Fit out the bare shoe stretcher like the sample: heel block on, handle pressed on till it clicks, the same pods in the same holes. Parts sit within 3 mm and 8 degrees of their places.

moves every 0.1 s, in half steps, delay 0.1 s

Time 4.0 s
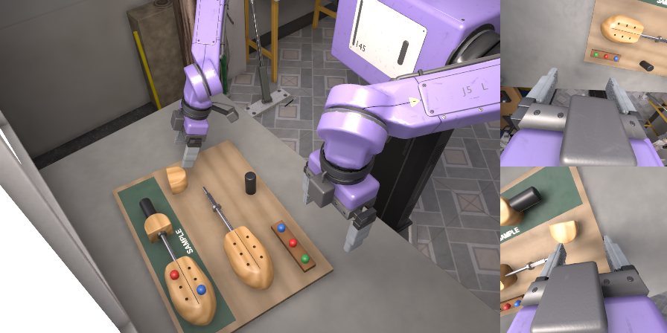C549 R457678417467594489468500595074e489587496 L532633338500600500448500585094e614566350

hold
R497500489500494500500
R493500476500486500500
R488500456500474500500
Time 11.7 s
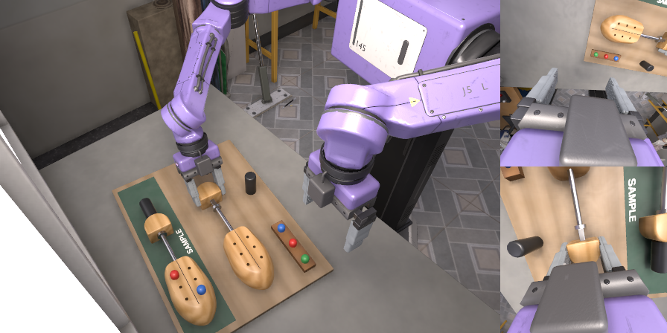C549 R475688391518594471415500448055e487617486 L532633338500600500448500585094e614566350

R516500476e509508480
R509500486
hold
hold
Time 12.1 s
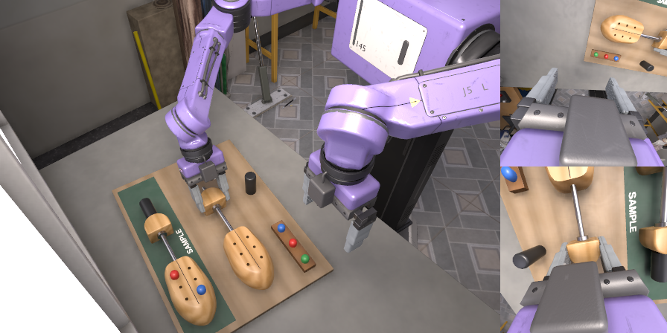C549 R477688387518594471414500448055e488617482 L532633338500600500448500585094e614566350

hold
hold
R500500500500500500513
hold
hold
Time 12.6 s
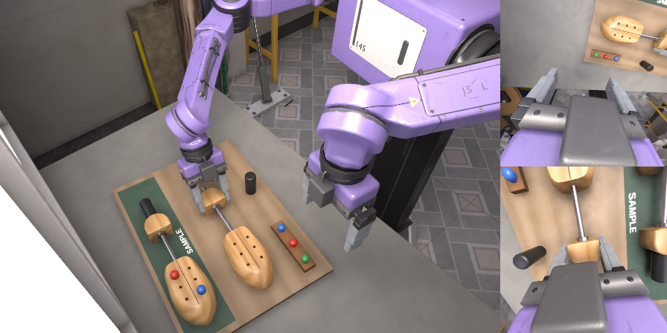C549 R477688387518594471414500448064e488618482 L532633338500600500448500585094e614566350

hold
R500496503
R496476507
R493450515
R494420531497502497500
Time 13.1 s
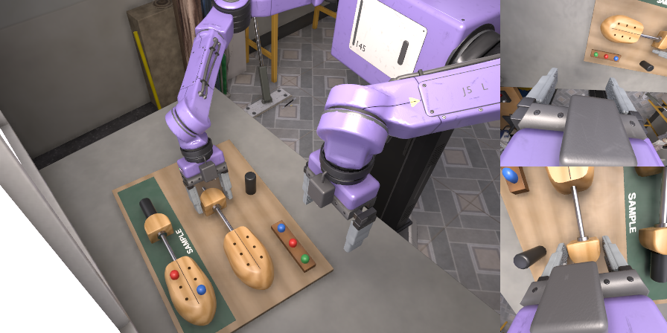C549 R477688387518594471414500448068e488617482 L532633338500600500448500585094e614566350

R502400548492506494500
R520408567480514488500e467460624
R542426581471520484500e468482651
R559450590464524480500
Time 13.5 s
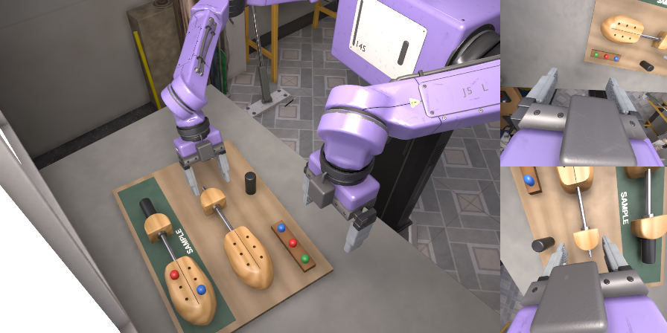C549 R477675392518593467413499450068e485610491 L532633338500600500448500585094e614566350

R566464592461524480484
R571474587458524479500
R572484575459524481500
R569510542465520484500
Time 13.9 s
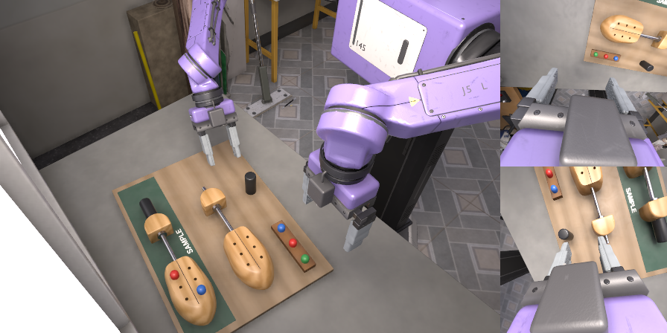C549 R485668405521583448408499462052e483610517 L532633339500600500448500585094e614566350

R561534505475516488500
R544546480485508493500
R527544468e496528479
R515530475
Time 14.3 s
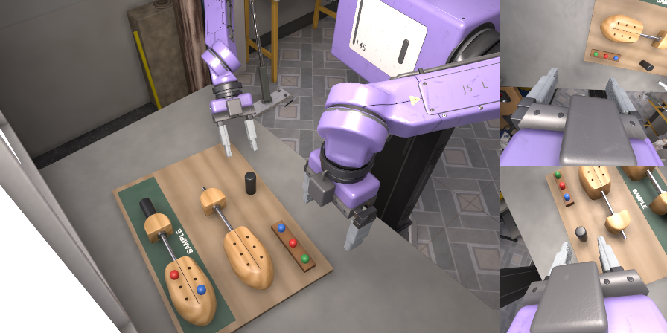C549 R495671410520572433404500471052e484614528 L532633339500600500448500585094e614566350

hold
hold
hold
hold
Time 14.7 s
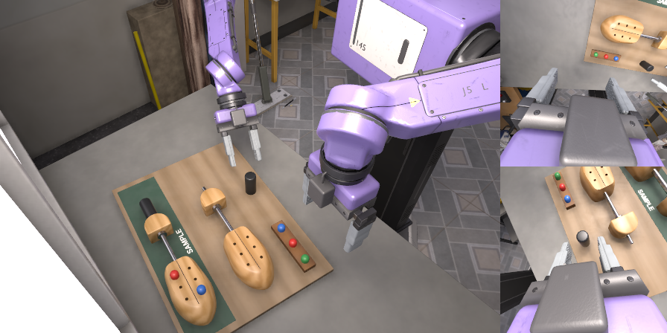C549 R496675406521571432404500471052e484616525 L532633338500600500448500585094e614565350

hold
R504520490
R507538479
R512556469
R512562463
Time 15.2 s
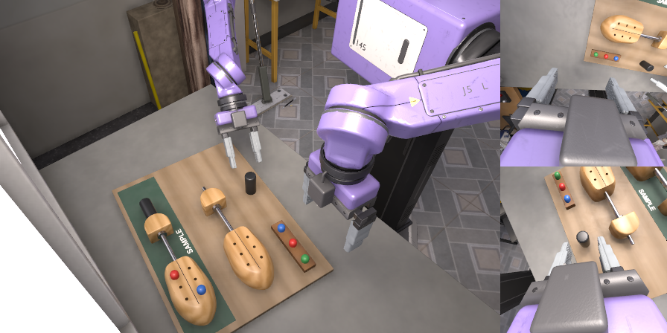C549 R497677405521571432404500471052e483618522 L532633339500600500448500585094e614565350

R513558465
R512548472
R507532482
R504518490
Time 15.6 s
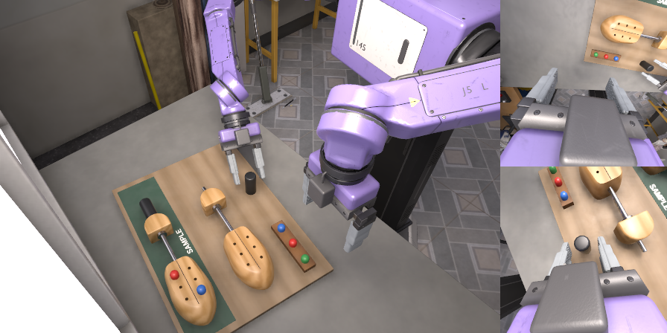C549 R499685400521571432404501471052e483620517 L532633338500600500448500585094e614565350

R501508496
hold
hold
R500500500500502500460
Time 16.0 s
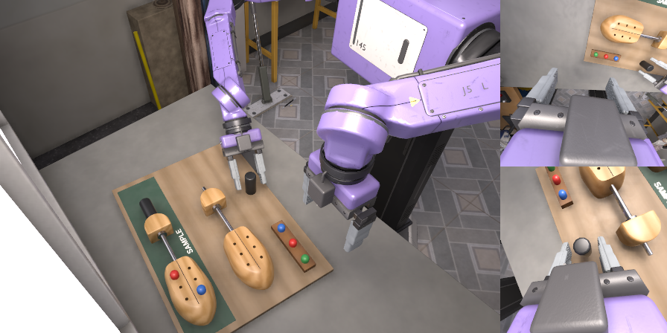C549 R499687399521571432404500471052e483621515 L532633338500600500448500585094e614565350

R500500500500502500460
R500500500500500500460
R500500500500500500500
hold
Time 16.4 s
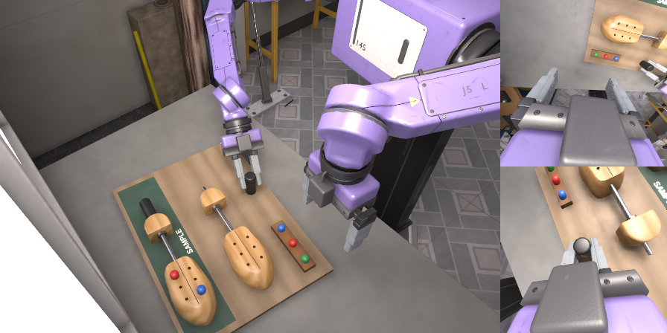C549 R499687399520571432404500472028e483621515 L532633338500600500448500585094e614565350

hold
hold
R501474501e498492507 L494506506499506501460
R499444501501502501500e497474514 L486512511497514503460
R490414507507514502500e497450514 L474522519497524506460
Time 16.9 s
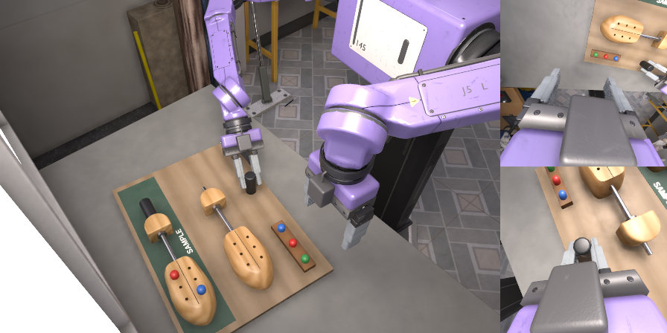C549 R499685399520571432404500472028e483620516 L531634339499600500450500586055e614566350

R477402514514528503500 L464528526497534506487
R464424521524546505500 L456534532497540508500
R453458529532558505500 L450538537497546508500
R446486533538568502500 L446540539497550511500
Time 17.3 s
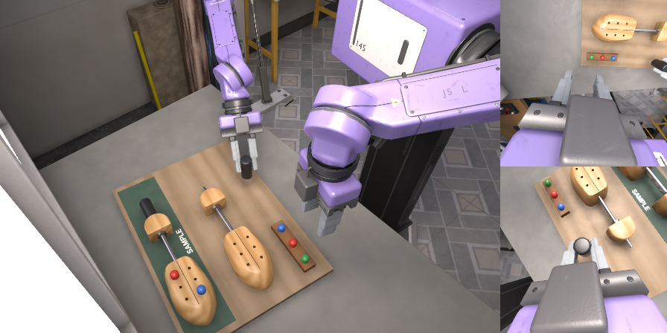C549 R496673401510576436401501485028e483612517 L526638342496600499464500593042e611567349

R443500536540572498500e505442465 L444542540497550511500
R444506537540576495500e506448458 L444542540498552513500
R447508540540576492500e508454453 L444542543498550513500
R450508540538576488500e509456452 L444540543500552511500
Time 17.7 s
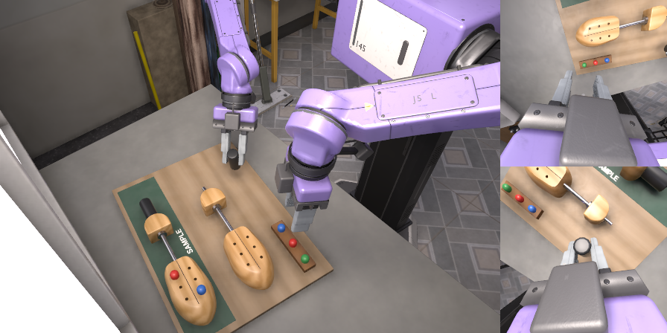C549 R487673407489589455404501526028e483601512 L517644349490599499492500600042e605572347

R451508542538574485500e509462452 L444542543501550513500
R454508542537574481500e509470455 L446542542503550511500
R455506540534574478500 L444542543503550511500
R458506537530574474500 L446542544503550511500
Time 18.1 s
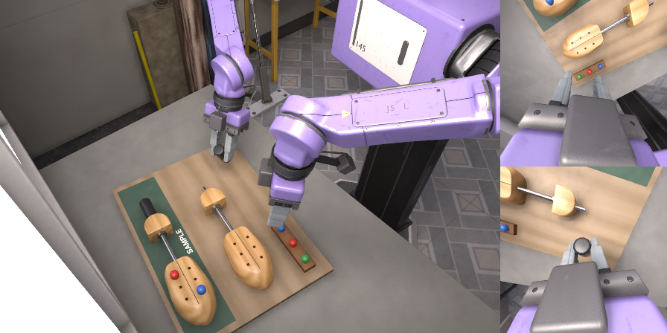C549 R481674412484596476418501557028e484596506 L510650355485599503515500599042e600575346

R461504538527574471500 L446542544503552511500
R463504536525574468500 L447542546504552513500e459546492
R463504536523574466500 L446540544504552513500e458548494
R463504533520574464500 L447542546505550511500e456552495
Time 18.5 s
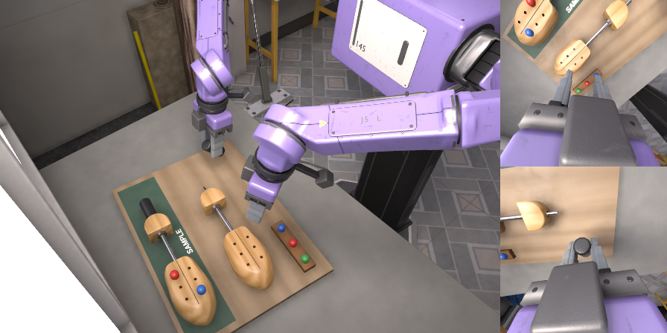C549 R475675418493600494445501584028e485594501 L502656361481598508541500591042e594580346

R464504532516574462500 L446540544507550510500
R466502531512574461500e494522497 L447542546507550510500
R464502529508574459500e493526507 L447542546507550510500
R466502528503574460500e490532515 L448542544508550509500
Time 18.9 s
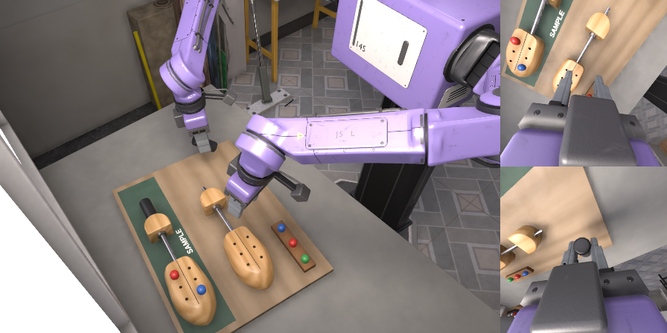C549 R469676423512599502481500598028e486595499 L494662368480596517563500578042e586588346

R464500523501574460500e491530520 L451544544508550509500
R464502523495572460500 L457552539507544507500
R463500519492572460500 L464558532507536507500
R461500521488572462500 L476558524506526506500
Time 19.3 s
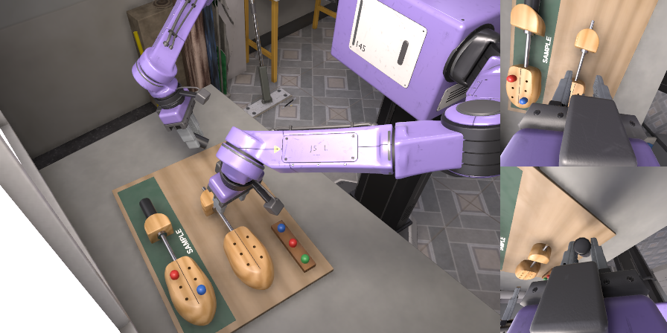C549 R463676427534594491524501597028e484601502 L486670375482595526582500558042e577598348

R460498519485574462500 L484554515
R459498518481574463500 L491544508501508501500
R457498516478574466500 L497534503
R456500512475574468500e499530576 L499522501
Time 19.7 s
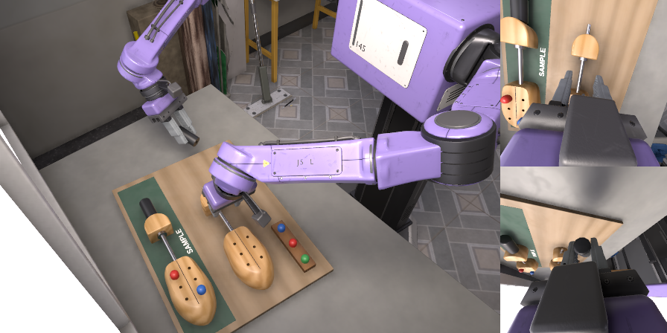C549 R457676430544584468558500581028e483604510 L484677377482594529585500552042e574603350

R459506504472572471500e502534576
R483528474475562477500e499538548
R509552441479546484500e498542513
R537570414487528490500e499542473
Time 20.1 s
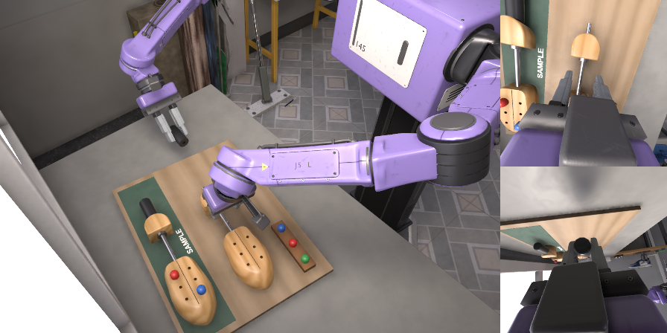C549 R453677429540574446580500560028e483608518 L484679377482594529586500552042e573604350

R551576403e498538449
R555564405497506500500e498532441
R552546416
R545526431
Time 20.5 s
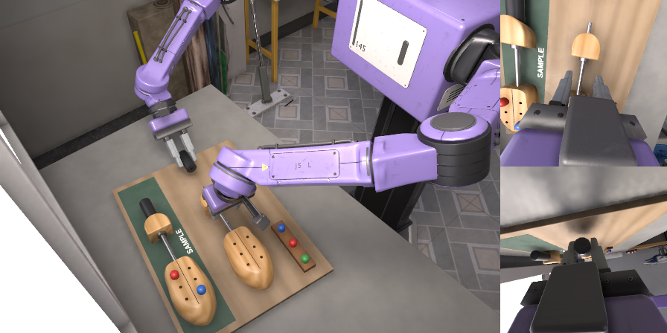C549 R460689414537571440585500552028e482615511 L484679377482594529585500552042e574604350

R536512445
R523506464
hold
hold
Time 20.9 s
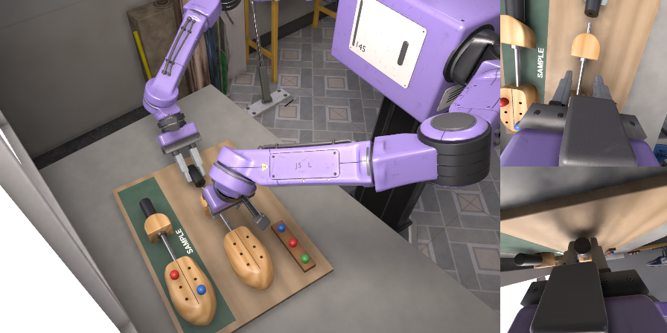C549 R465690407537571439585500552028e483615506 L484679377482594529585500552042e574604350

hold
hold
L496516504
L490534507
L486552514
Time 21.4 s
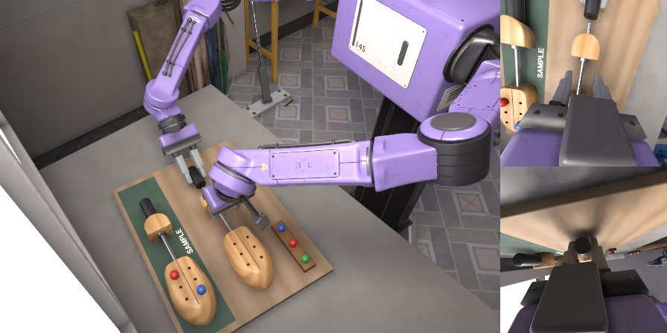C549 R465690407537571439585500552028e483615506 L484679377482594529585500552042e573604350

L484560515501500501500
L487556518
L491544514
L496528510
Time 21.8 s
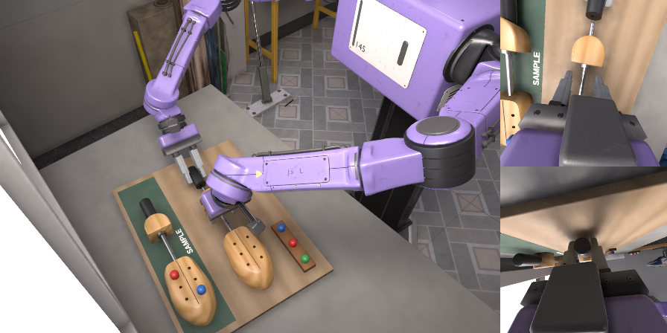C549 R465690407537571439585500552028e483615506 L482688379482594530586500552042e570609353

L499516504
hold
hold
hold
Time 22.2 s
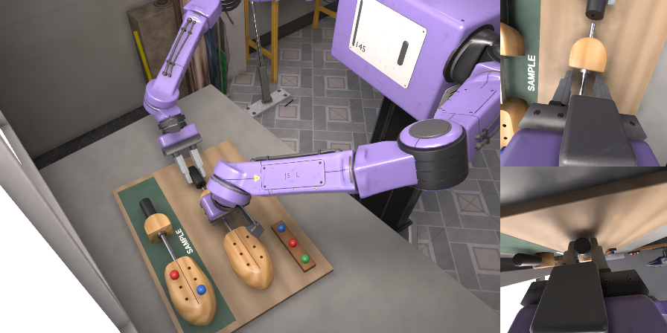C549 R465690407537571439585500552028e483615506 L481691380482594530585500552042e569610353

L500500500500500500460
L500500500500500500460
L500500500500500500470
hold
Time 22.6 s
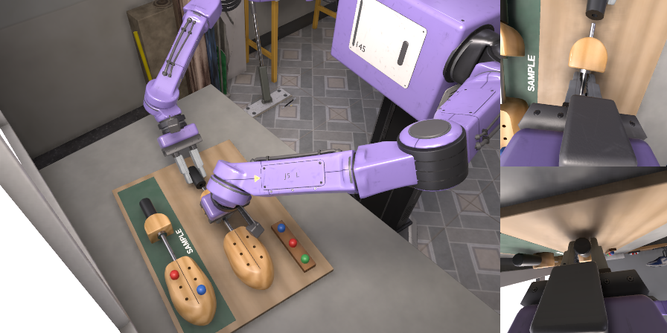C549 R465690407537571439585500552028e483615506 L481691380482594530585500552009e569610353

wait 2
R506500494
R512500489501500499500
R516500485
R514500483
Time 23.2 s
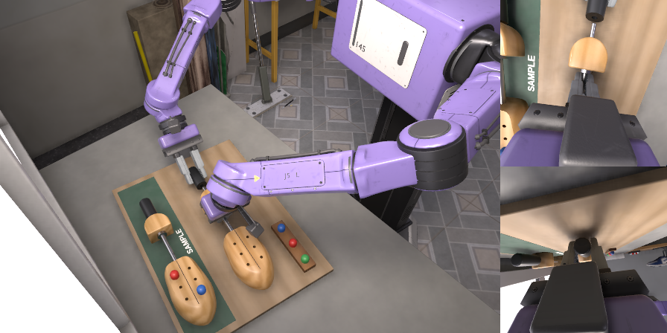C549 R466690406537571440585500552028e483615505 L481691380482594530586500552009e569610353

R512500483
R510498485
R507500487
R506500492
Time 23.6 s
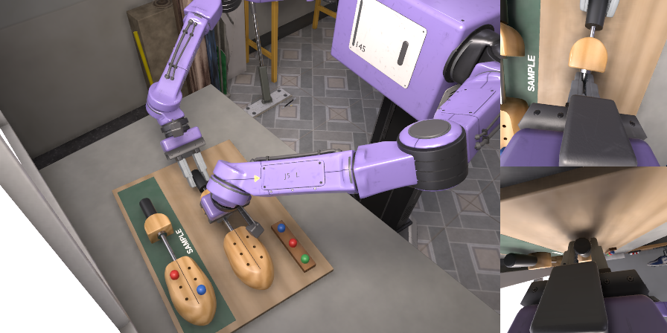C549 R468690403537571440585499552028e483615504 L481691380482594530586500552009e569610353

hold
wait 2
R504500493 L499500504
R509500486 L496500507
R515500478 L493500513
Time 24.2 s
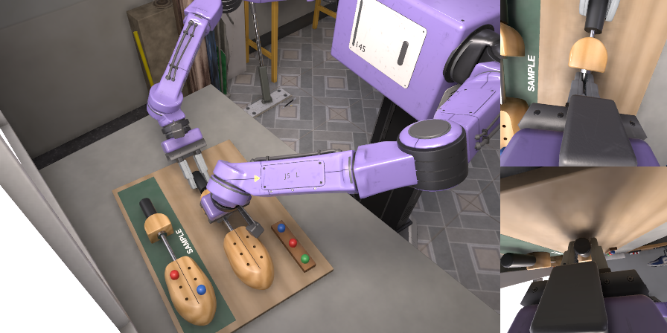C549 R468690402537571440585500552028e483615502 L481691380482594530585500552009e569610353

R516500476 L491500514
R516500476 L491500514
R519498473 L491500517
R520498472
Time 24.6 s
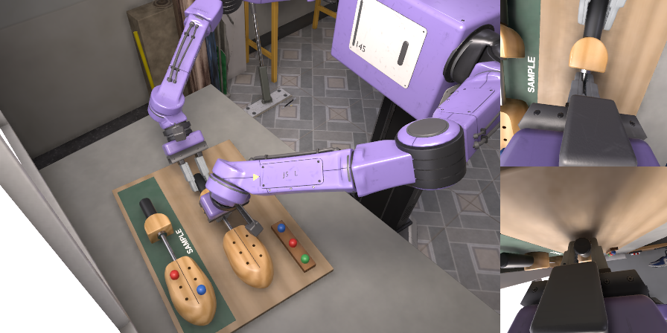C549 R469690401536572440586500552028e483615501 L481691380482594529585500552009e569610354

R520498475 L491498517
R514498486 L498498510e499508499
R510500496 L503500503
R506500503 L504500501
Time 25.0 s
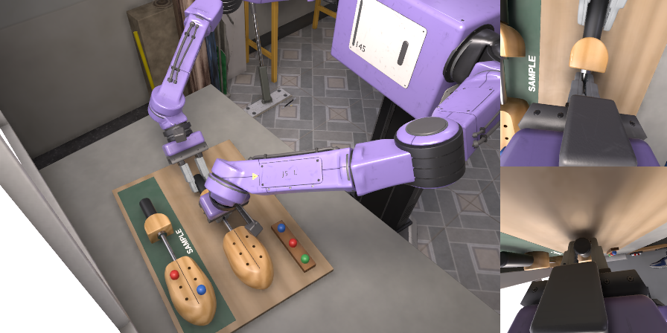C549 R469690400536572441586500552028e483614500 L481691380483594528585500552009e568610354

R501500507
R498500507 L501500501
hold
hold
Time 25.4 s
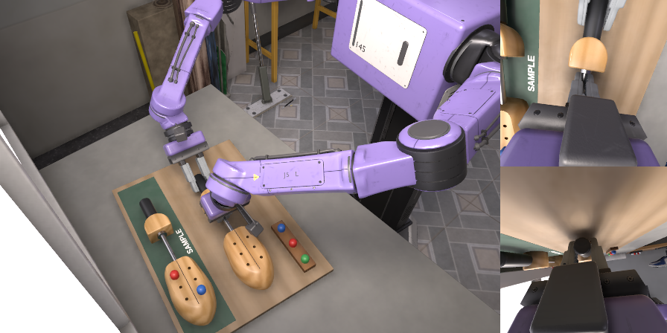C549 R470690400536571440586500551028e483614501 L481691380482594529586500552009e569610353

R497500506
hold
hold
R497500506499500499513 L501500499501500501523
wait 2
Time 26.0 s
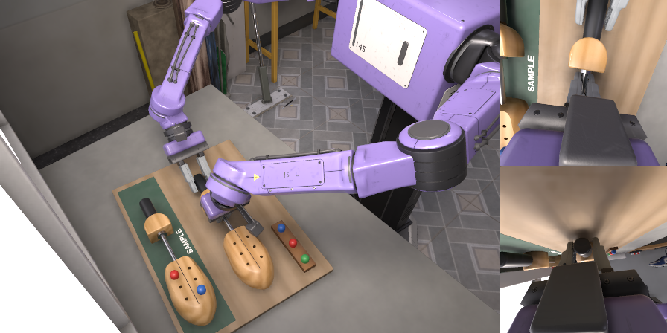C549 R469690400537571440586500552041e483614501 L481691380482594529586500552027e569610353

R501500501
R499490504e498500507 L501486496
R494472511e497488517 L504464490
R487446524 L514432483499500499500
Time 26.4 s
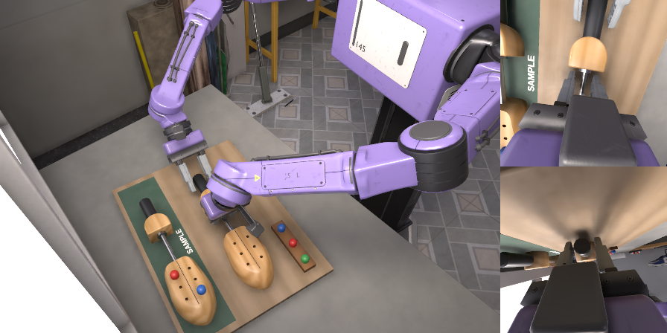C549 R469690401537571440586499552041e483615502 L481690380482594529586500552032e569610353

R480420536501500501500 L530402476494500497500
R478404552504496501500 L563400473486500491500
R479398568507490504500e502438559 L598422469478500485500e564420469
R486408586513482507540e505442562 L632456470468498478500e574420470
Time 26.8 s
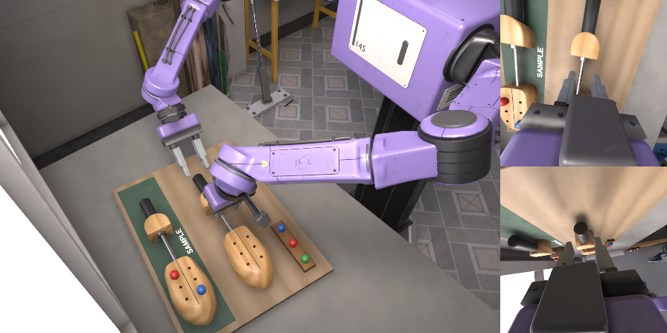C549 R466677408537572441585499553041e483607509 L488676376484596524586501552032e576599349

R493428602517474512540 L652486473462498475500e573430474
R498448605520470514535 L649514476462498475500
R501466599520470514500 L628540480468500478500
R504476582515474513500 L594558485478500483500
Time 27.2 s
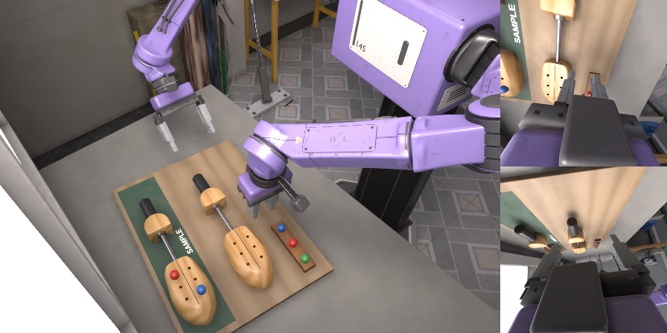C549 R465667422539579452578500563094e484599518 L509675372495600506585501552032e586590345

R503486564513480510500 L557562490486500488500
R502492542510486507500 L528552495
R501496524
hold
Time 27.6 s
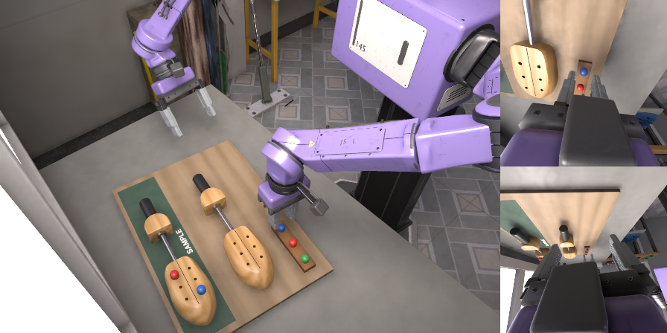C549 R466665430539583459572500569094e485596522 L516683371500600500585500552032e587590345

hold
hold
hold
L500516500
L499532499
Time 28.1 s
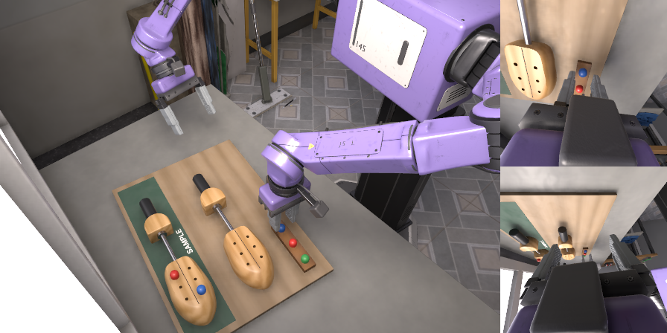C549 R466665431539583461571499570094e485596522 L516684371500600500585500552032e586590345

L499540499e487524498
L499540499e487526498
L500528500
hold
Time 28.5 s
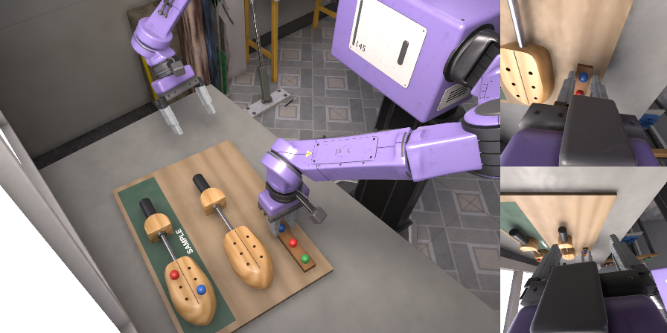C549 R465665431539583461571499570094e485596522 L516689370500600500585500552032e585593345

hold
hold
hold
L500500500500500500468
hold
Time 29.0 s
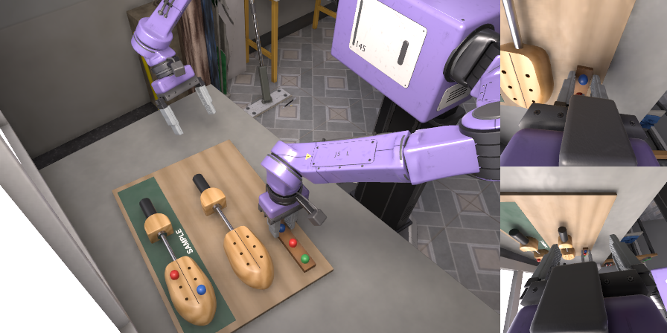C549 R466665431539583461571499570094e485596522 L516690371500600500585500552031e584594345

hold
hold
L500486500
L500462500
L496430490
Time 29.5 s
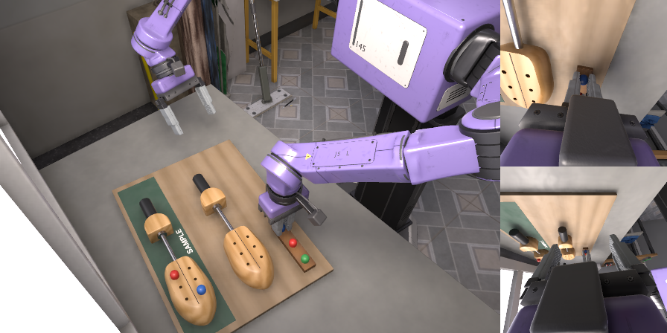C549 R466665431539583461571499570094e485596522 L516690371500600500585500552016e585593345

L489402477e525462500
L475400449e523468500
L458420416e508490500
L449454396e492510500
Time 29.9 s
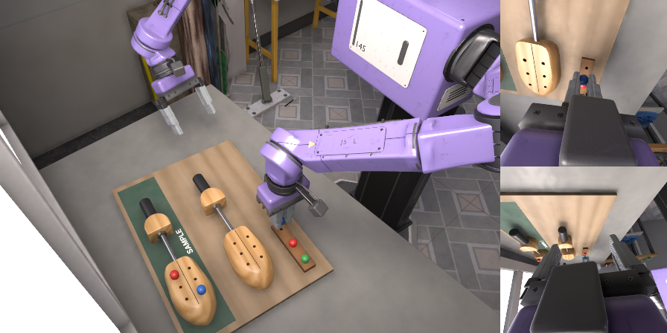C549 R466665431539583461571499570094e485596522 L515678368499600500585500552016e588589345

L447486393e479526501
L456512412e476532501
L473530443
L486532471
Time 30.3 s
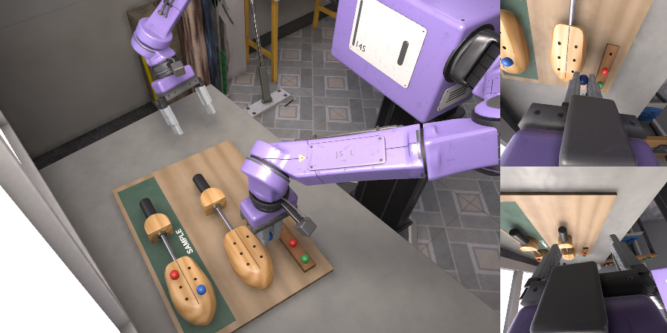C549 R465665431539583461571499570094e485596522 L507673353500600501585499552016e586591345

L495524489
hold
hold
hold
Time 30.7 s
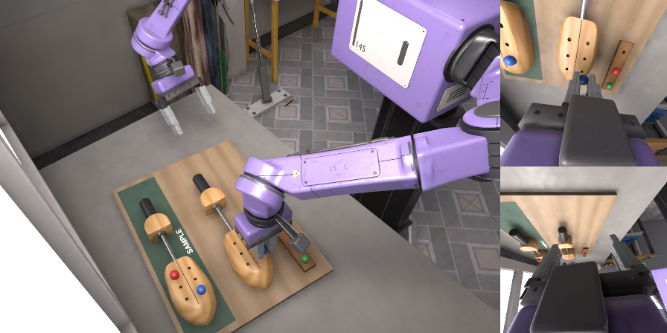C549 R466665431539583461571499570094e485596522 L505677349500600500585500552016e584594345

hold
L497510500
L496518501
L494524500
L496526501
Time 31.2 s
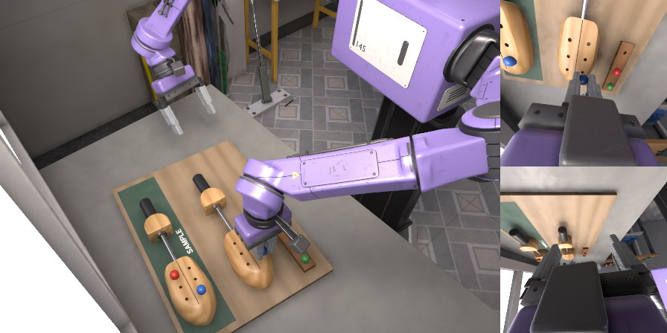C549 R466665431539583461571499570094e485596522 L505678349500600500585500552016e584594345

L497526500
L500524500
hold
hold
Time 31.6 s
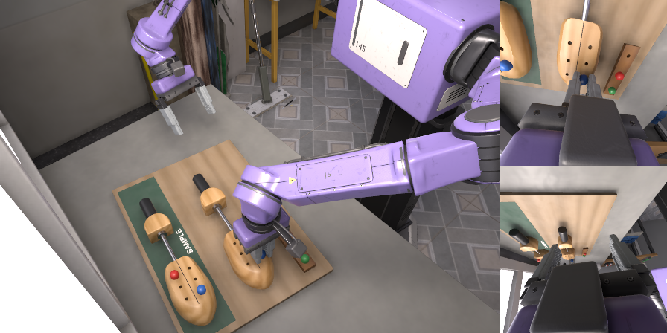C549 R466665431539583461571499570094e485596522 L504682349500600500585500552016e582596345

hold
hold
L500502500500500500512
hold
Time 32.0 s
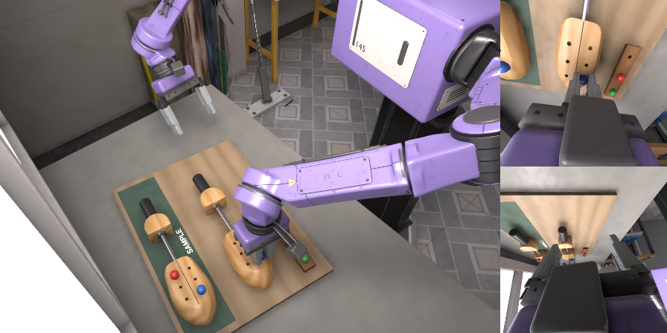C549 R466665431539583461571499570094e485596522 L504683349500600500585500552019e582597345

hold
hold
L500496500
L500478500
L504456504500500500503
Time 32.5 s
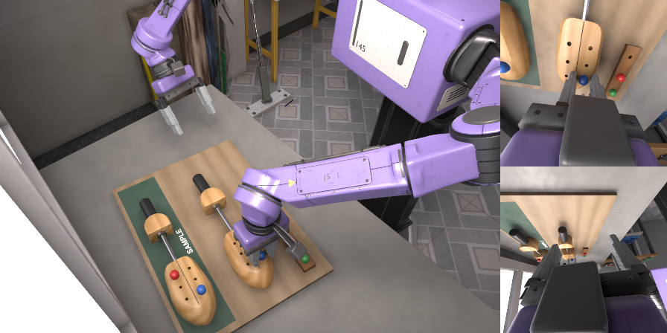C549 R466665431539583461571499570094e485596522 L504683349500600500585500552028e582597345

L524440516e531466492
L549438533e551456487
L577462551e567462480
L594492562e568472479
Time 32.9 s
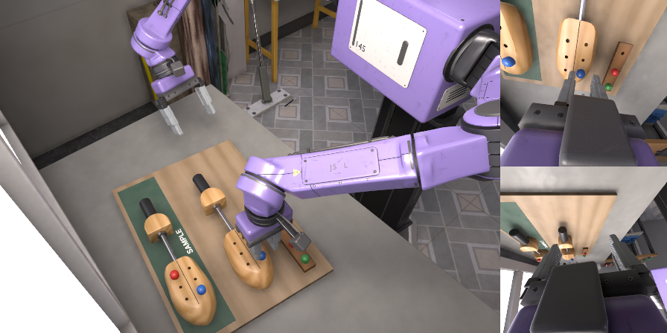C549 R465665431539583461571499570094e485596522 L507676351500600500585500552031e586593344

L587528558e556490480
L569552548e534506484
L543560530e514516489
L522554517e500518494
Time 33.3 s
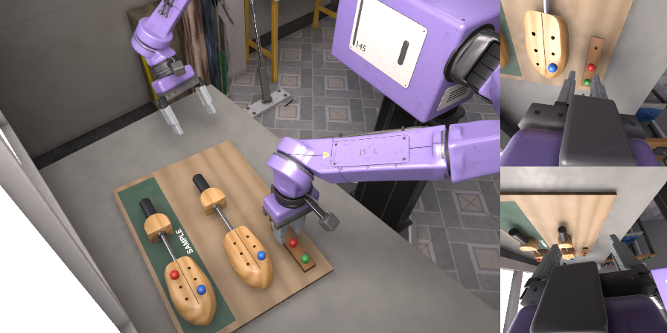C549 R466664431539583461571499570094e485596522 L519677359499600500585501552031e595589341

L510536507e493514498
L504520501e496508499
Le497504500
hold
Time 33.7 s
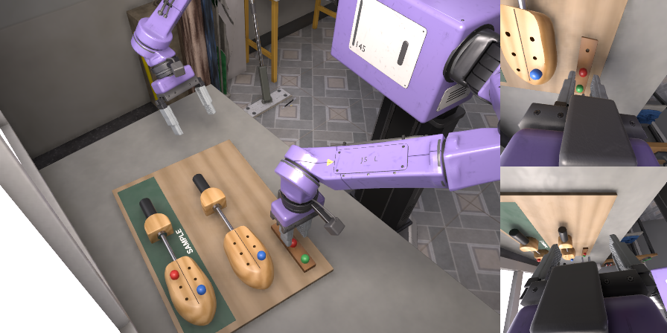C549 R465665431539583461571499570094e485596522 L522684361500600500585500552031e595592341

hold
hold
L500516500
L500530500
